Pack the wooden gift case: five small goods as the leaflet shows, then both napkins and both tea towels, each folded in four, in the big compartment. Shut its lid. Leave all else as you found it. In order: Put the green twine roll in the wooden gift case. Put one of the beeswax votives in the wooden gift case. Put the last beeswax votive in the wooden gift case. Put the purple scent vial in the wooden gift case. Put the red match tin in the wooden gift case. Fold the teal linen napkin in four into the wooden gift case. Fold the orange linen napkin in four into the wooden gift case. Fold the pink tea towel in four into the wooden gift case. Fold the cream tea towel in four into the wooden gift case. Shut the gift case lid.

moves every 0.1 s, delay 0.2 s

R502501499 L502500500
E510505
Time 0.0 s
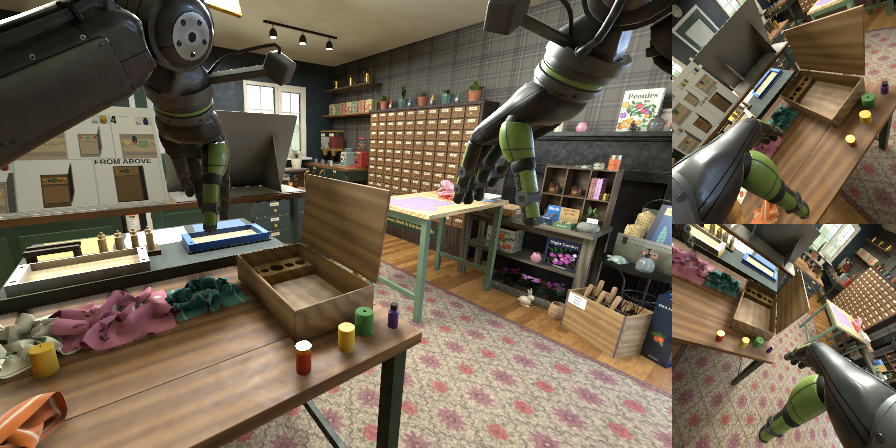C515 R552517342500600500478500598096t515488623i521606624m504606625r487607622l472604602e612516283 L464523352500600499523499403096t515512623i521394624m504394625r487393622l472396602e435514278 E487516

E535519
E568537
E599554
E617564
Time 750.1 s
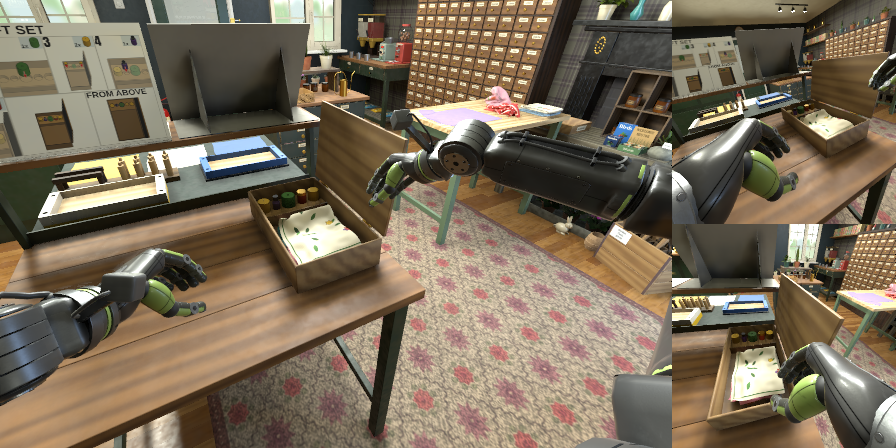C533 R525575391444582510509494599026t515526624i521568625m504567625r488568622l473569610e609544312 L453584330543580542531530410030t515476624i521431625m504430625r488430621l473428609e383553240 E472534

R516492501499511513500 L489505493500502502500
R516493504498511513500 L488505493500502501500
R515494506498511512500 L488505492500503501500
R515494507498511512500 L489506492501503502500
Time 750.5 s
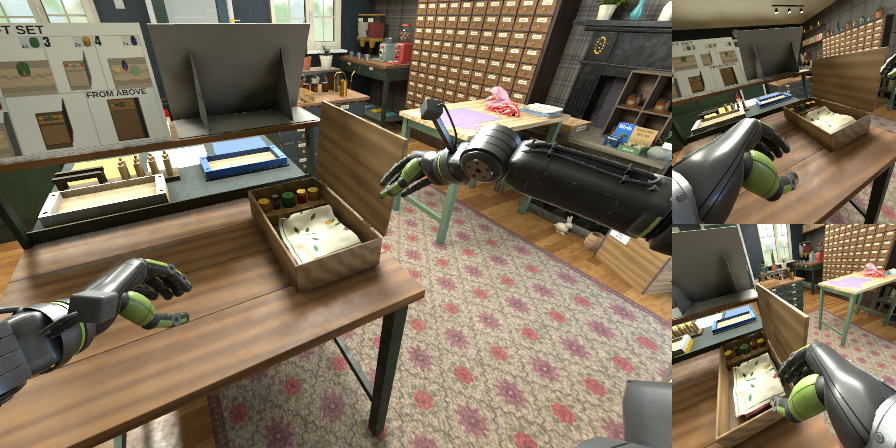C533 R531570391431570519526500597026t515526624i521568625m504567625r488568622l473569610e615549307 L448586327542581541527531409030t515476624i521431625m504430625r488430621l473428609e380554234 E472534

R515493507499511513500 L489506492501502502500
R515493507499512513500 L489506492500502502500
R515494507498512513500 L489506492500503502500
R515494507498511512500 L489506492
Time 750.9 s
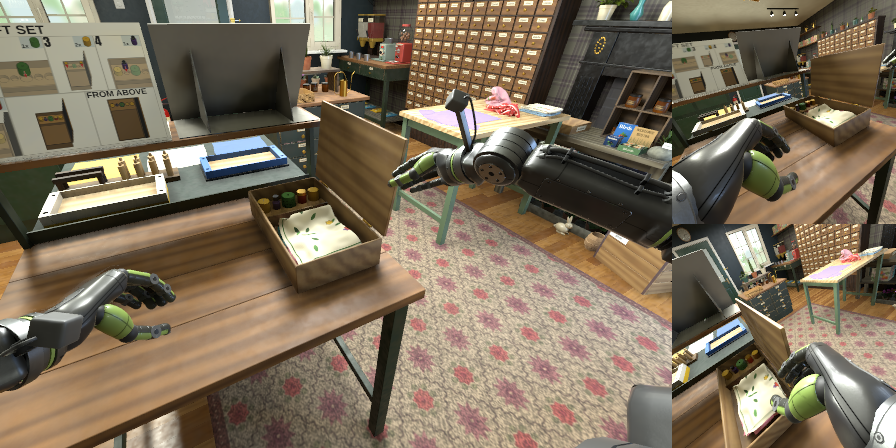C533 R537567395423557530541508591026t515526624i521568625m504567625r488568622l473569610e617551304 L442588324542582540523533408030t515476624i521431625m504430625r488430621l473428609e378555227 E472534

R514494507499511512500 L488507492500502502500
R514494506499511513500 L489507492500503502500
R514494506498511513500 L490505493501503502500
R512495505498509510500 L492505494
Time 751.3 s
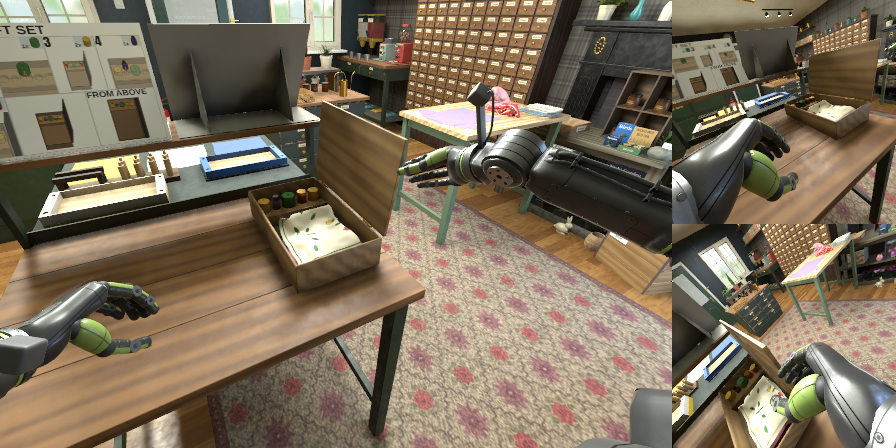C533 R542563398420543542554519582026t515526624i521568625m504567625r488568622l473569610e619553302 L436590321541583538519533408030t515476624i521431625m504430625r488430621l473428609e377555220 E472534

R509496504499507507500 L494504496500501501500
hold
R502500501500501501500 L500501499
hold
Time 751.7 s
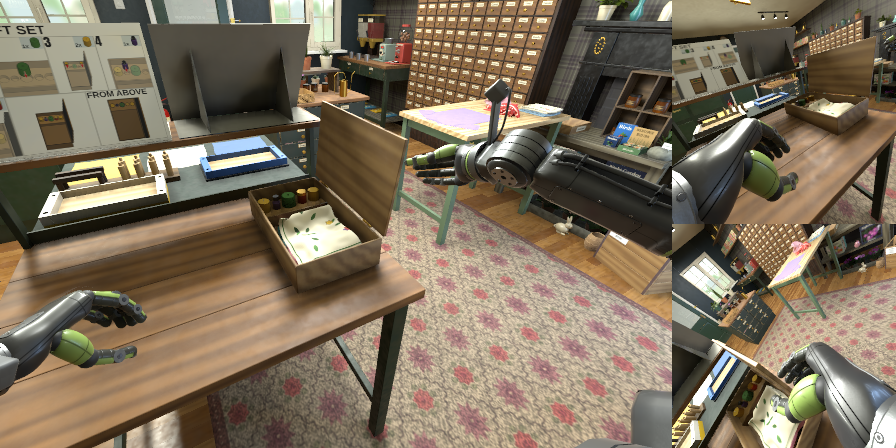C533 R546560401421533551560528575026t515526624i521568625m504567625r488568622l473569610e619554301 L433592319541583538516534407030t515476624i521431625m504430625r488430621l473428609e376554216 E472534

R502501500
R502501500
R501502503
R500502508500500501500
R499502513
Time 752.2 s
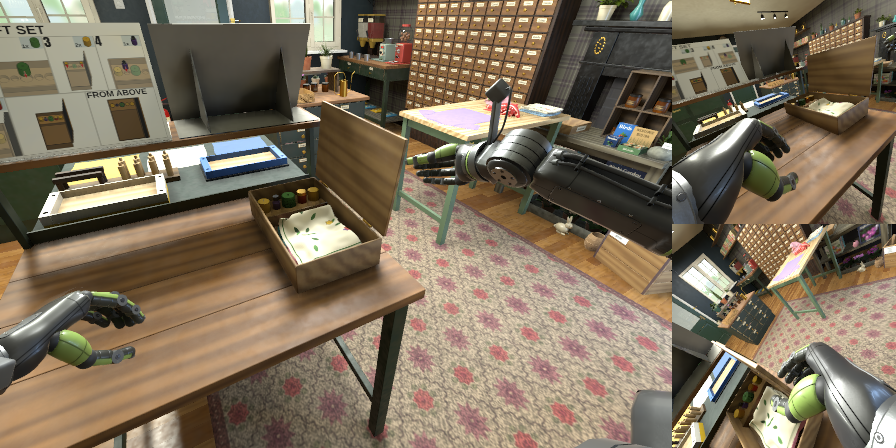C533 R546560401421533551560528575026t515526624i521568625m504567625r488568622l473569610e619554301 L432592318541583538516534407030t515476624i521431625m504430625r488430621l473428609e376554215 E472534

R498503516 L502501500
R496503517499500501500
R495501517
R494501516e488486513
